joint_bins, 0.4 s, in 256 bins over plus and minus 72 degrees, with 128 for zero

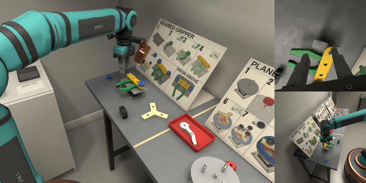R joints -19 -3 101 0 81 87, 599 185 114, 0 0 -100, 92 38 0, 42. Camera 123 -422 568, 54 58 -61, 75 -66 3

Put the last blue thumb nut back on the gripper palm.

120 130 126 128 128 86 98
